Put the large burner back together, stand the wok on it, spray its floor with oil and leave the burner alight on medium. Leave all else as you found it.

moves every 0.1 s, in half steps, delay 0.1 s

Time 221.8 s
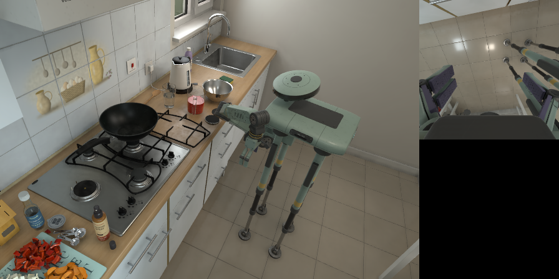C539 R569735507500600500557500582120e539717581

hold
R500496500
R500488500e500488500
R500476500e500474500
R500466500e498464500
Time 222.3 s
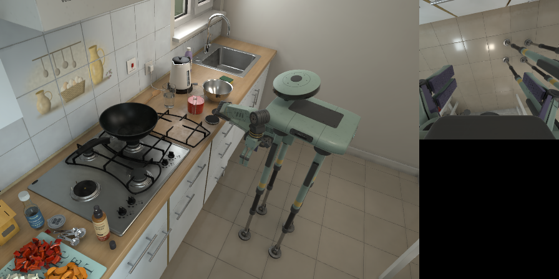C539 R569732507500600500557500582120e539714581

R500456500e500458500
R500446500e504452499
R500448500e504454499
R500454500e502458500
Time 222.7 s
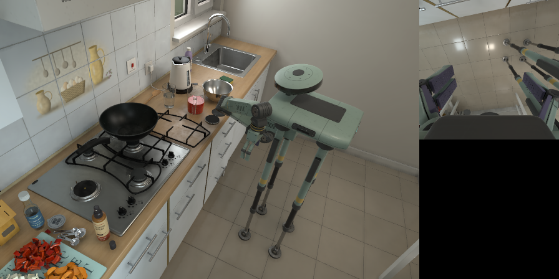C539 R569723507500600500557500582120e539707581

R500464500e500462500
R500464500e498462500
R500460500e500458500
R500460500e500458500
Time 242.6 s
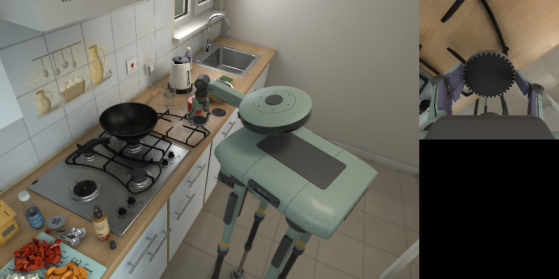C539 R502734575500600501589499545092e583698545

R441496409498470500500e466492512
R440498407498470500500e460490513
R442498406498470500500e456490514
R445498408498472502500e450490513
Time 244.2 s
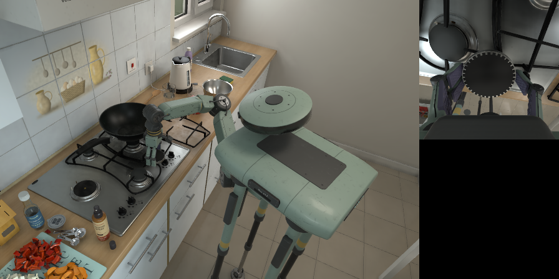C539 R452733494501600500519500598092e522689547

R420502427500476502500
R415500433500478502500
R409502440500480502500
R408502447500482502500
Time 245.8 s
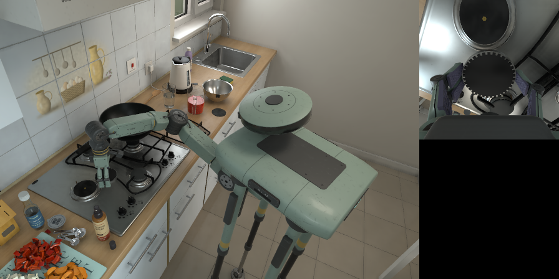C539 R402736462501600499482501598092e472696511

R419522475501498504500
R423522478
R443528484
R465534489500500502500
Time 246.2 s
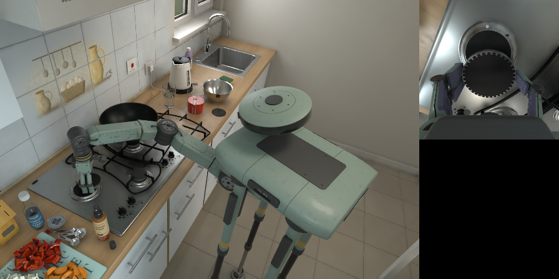C539 R387741457501600500481500598092e465699499

R485530497
R496522499
R500512500
R500504500
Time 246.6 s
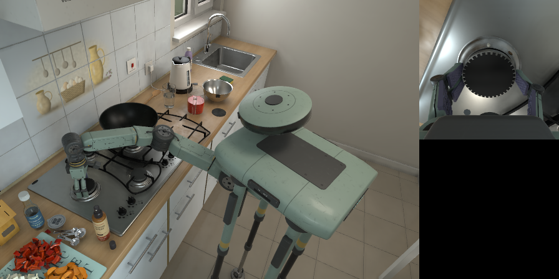C539 R382747456500600500481500598092e462703495

hold
hold
R500500500
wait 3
R500500500500500500514
hold
hold
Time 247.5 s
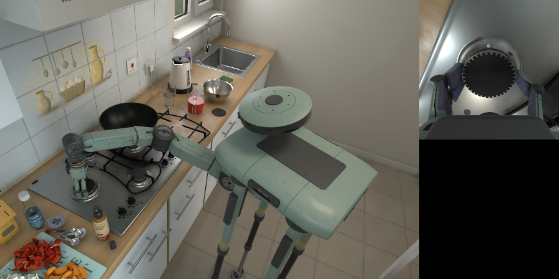C539 R382747456500600500481500598093e462703495

hold
hold
hold
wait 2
R506478501
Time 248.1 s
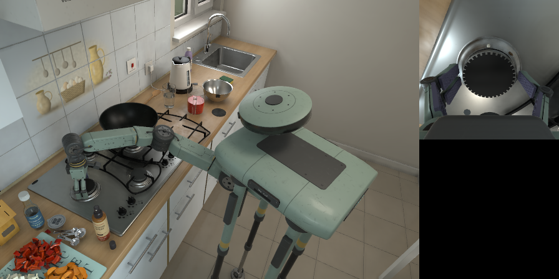C539 R382747456500600500481500598106e462703495

R517458504
R550454512
R580462521
R598470527
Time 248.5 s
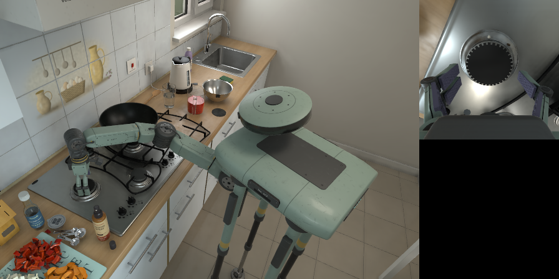C539 R389740457499600500481500598106e468697504

R605478530500502498500
R602484537500510498500
R600488545499518496500
R596490553499526496500
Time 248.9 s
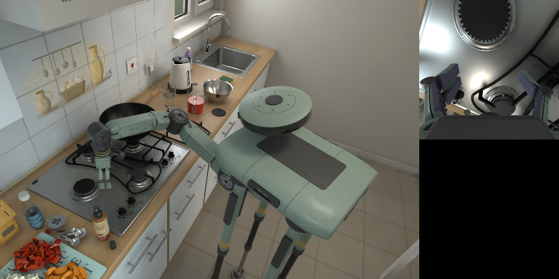C539 R412735465499600500486499599106e482693523

R593494557500532498500
R593496561500534498500
R592496566499534496500e594486563
R589496568499534496500
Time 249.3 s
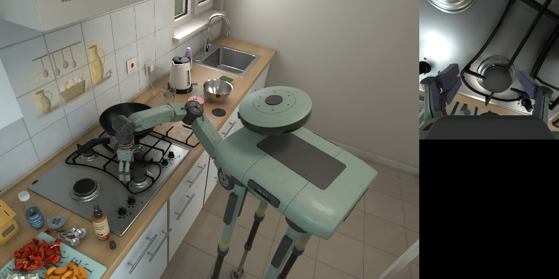C539 R432734477499600500509500600106e501690538

R585496571500536498500
R583496578500534498500
R579496581500530498500
R574498586500526498500
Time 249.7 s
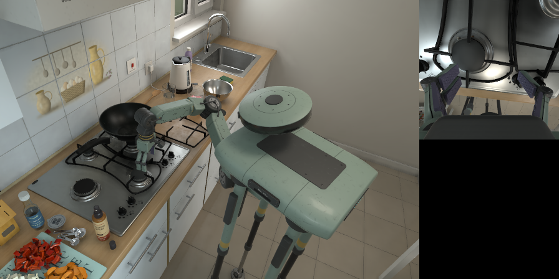C539 R448733490499600500530500595106e517690546

R567498588500522498500e602514525
R561498591500520498500e598514517
R560498595500520498500
R558498598500520498500
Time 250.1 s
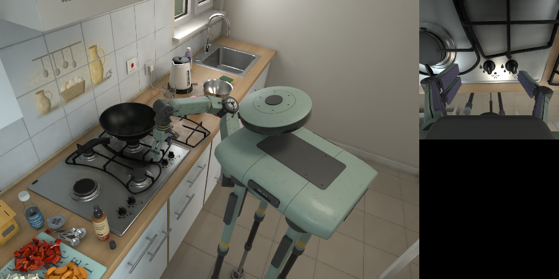C539 R464732512499600500548501588106e545694553

R556500596502520498500
R556500596502522498500e588498489
R554498597502522500500e587482479
R556498596502520500500e578494481
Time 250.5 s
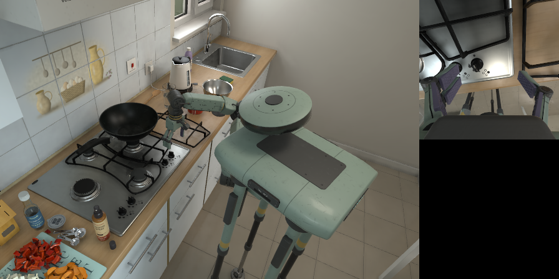C539 R477732533500600500561500579106e564695551

R554498595500520500500e562510486
R555500599500520500500e555514488
R556500596502520498500e551496481
R556500596502520498500e547478473
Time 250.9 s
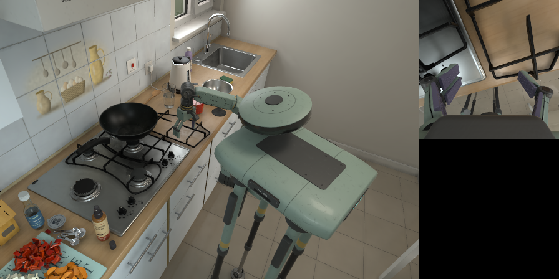C539 R489732554500600499572501569106e577697548

R555498592502520500500e538486477
R556498596502520500500e528502488
R556502596502520500500e519508494
R554504595502520500500
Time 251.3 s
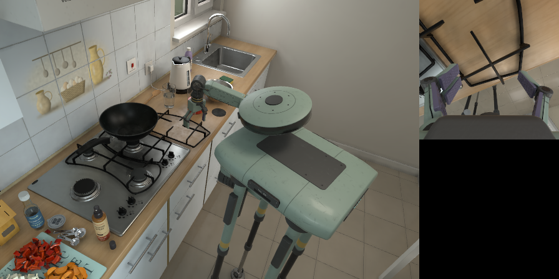C539 R500732572500600499581500559106e582696545

R556506596502520500500
R554508595502520500500
R554510595502520500500
R554512595502520500500
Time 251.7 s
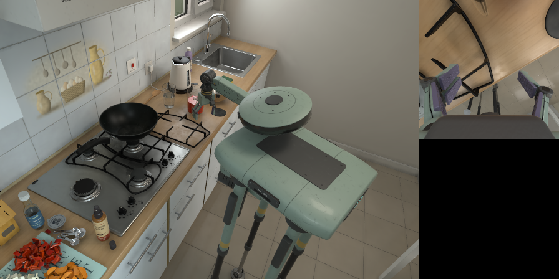C539 R514733595500600499590501544106e584699545

R551514593502520500500
R551516593502520500500
R551518593502520500500
R551518591502518500500
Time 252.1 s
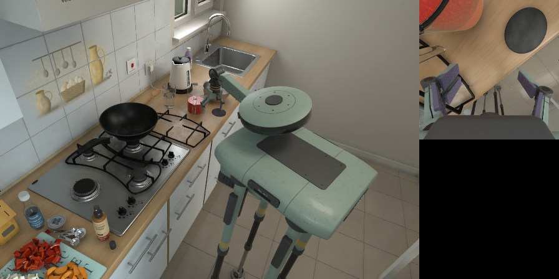C539 R526736615500600499595501530106e579701548

R545516584502516500500
R536512568503514497500
R522510544503510497500
R510504525
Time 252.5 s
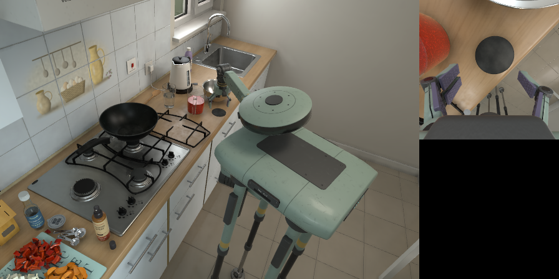C539 R535739630500600499598501519106e571702551

hold
hold
hold
hold
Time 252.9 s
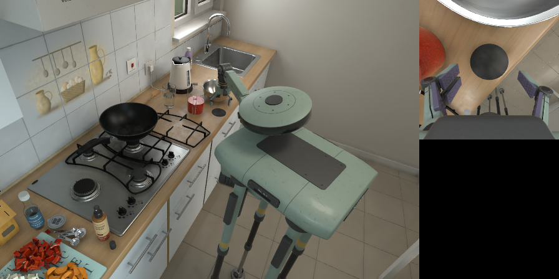C539 R536740633500600500598500518106e569702552

hold
R500522500
R500544502
R500554502
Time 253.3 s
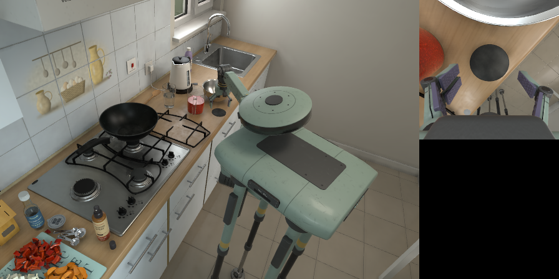C539 R536744633500600500598500518106e571705552

R498550500
R500536500
R502522500
R500510500
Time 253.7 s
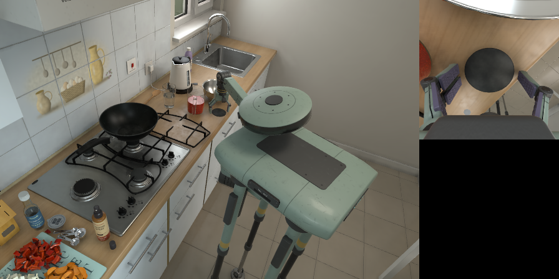C539 R536752633500600500598500518106e573709553

hold
hold
R500500500500500500476
hold
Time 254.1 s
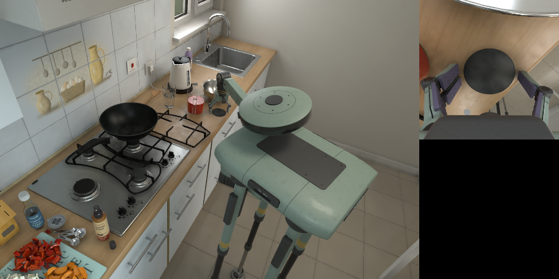C539 R536753633500600500598500518106e573709553

hold
hold
hold
hold
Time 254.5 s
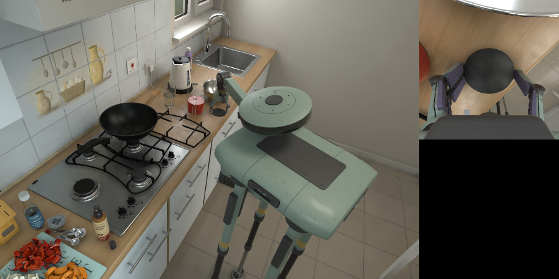C539 R536752633500600500598500518094e573709553

hold
hold
hold
hold
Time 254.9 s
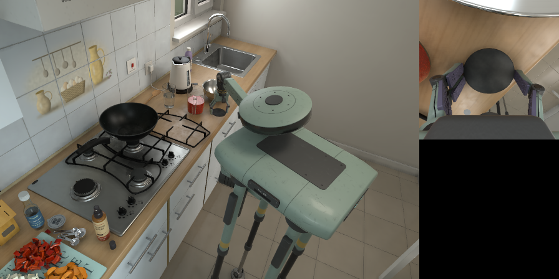C539 R536752633500600500598500518093e573709553

R500478498
R497452495
R485428479500494500500
R472426459500486500500
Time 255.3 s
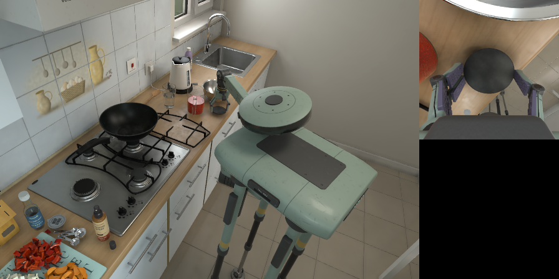C539 R535744631500600500598500519093e572704552

R455444436500478500500
R441470419498472500500
R435484410498468500500
R437488408498468500500
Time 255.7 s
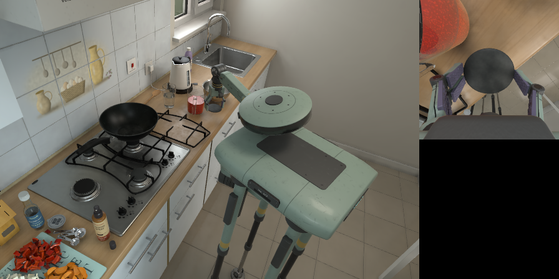C539 R525736618501600501594499535093e577700549

R438488407498470500500
R438490405498468500500
R442492406498472500500
R442496404497476503500
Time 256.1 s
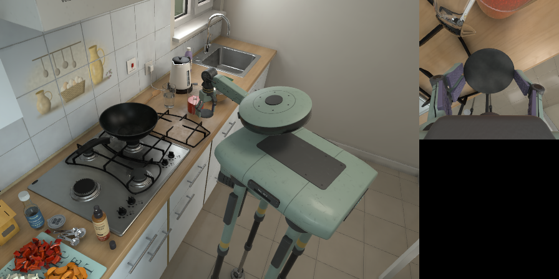C539 R510733595501600501581499558093e582699546

R443496402497476503500
R443498400498476500500e492494502
R446500403498476500500e486490503
R445500400498476500500e480488504
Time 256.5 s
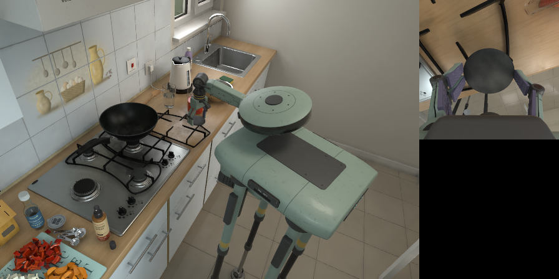C539 R498733574500600501570499572093e580697546

R445500400498476500500
R445498400498476500500
R445498400498476500500
R443500400498476500500
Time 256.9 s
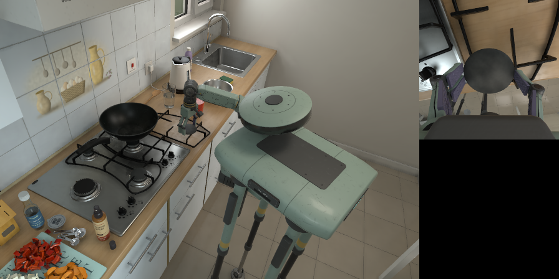C539 R488733555501600501558499582093e576696548

R443500400498476500500e447484510
R446498403498476500500e442480507
R445498401498476502500
R445500401498476502500
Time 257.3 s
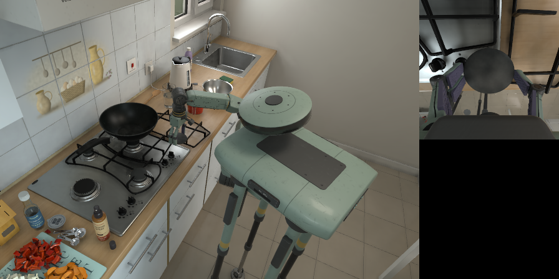C539 R476733533501600500542499591093e564692550

R446500403498478500500
R448498403498478500500e417478496
R447498401500476500500e405494498
R446498403500476502500e393512499
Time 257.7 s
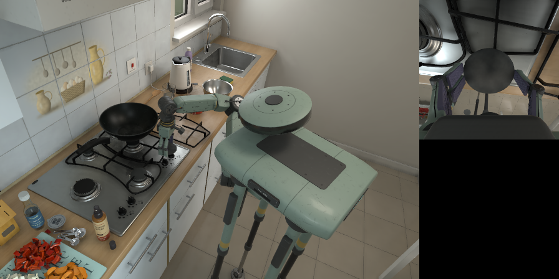C539 R465733512501600500526499597093e547688550

R440500405498476500500
R437500408498476500500
R431500411498476500500
R427500418498478502500
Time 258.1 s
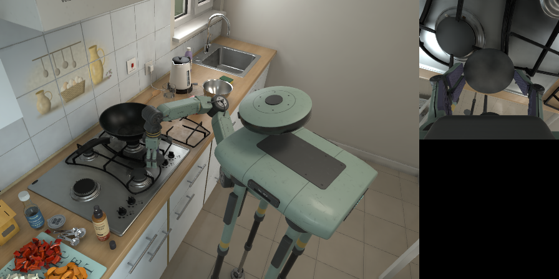C539 R451733491501600500507500600093e523688547

R420502424498482502500e390520459
R415502431500484502500e391526452
R410504438500486502500e404514444
R407504441500486502500e414506437
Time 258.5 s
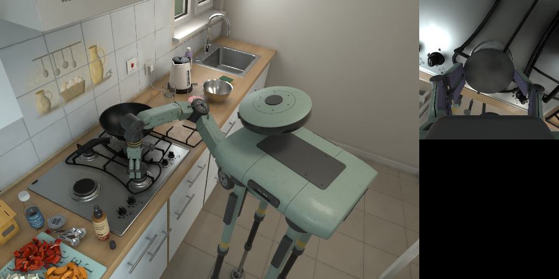C539 R433734475501600500494500600093e500691538

R408502447498486502500e424506435
R411502450498486502500
R433502464500490502500
R451502474500492502500
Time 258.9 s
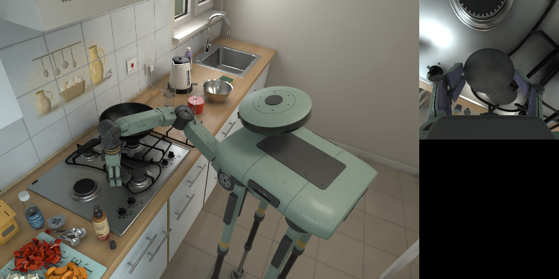C539 R413734463501600500483500598093e479693520

R475500489
hold
hold
hold
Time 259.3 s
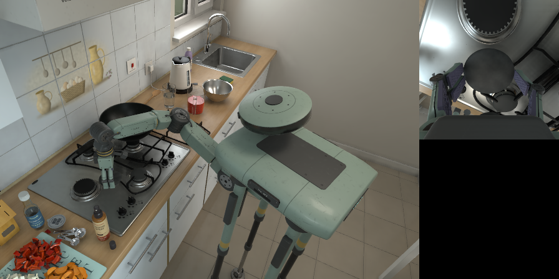C539 R410735461500600500481500598093e477693518

R477502497
R451504490
R429508485
R418508483
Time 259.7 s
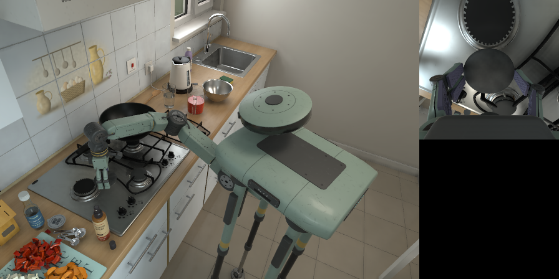C539 R403735460501600500481501598093e474694514

R413508485
R417510486
R440520489
R464528494
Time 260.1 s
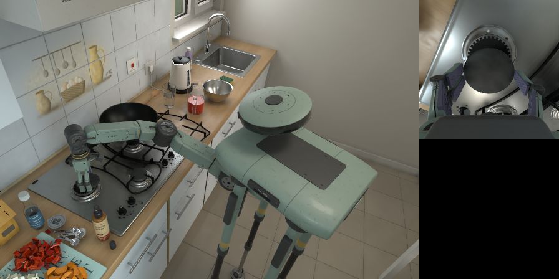C539 R386738457501600499481501598093e464697497

R483528498
R494524499
hold
R500502500
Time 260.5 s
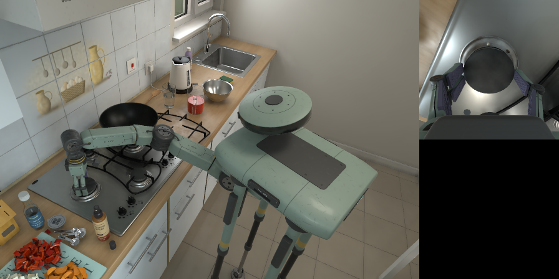C539 R382743456500600500481500598093e462701493

hold
hold
R500502500500500500513
hold
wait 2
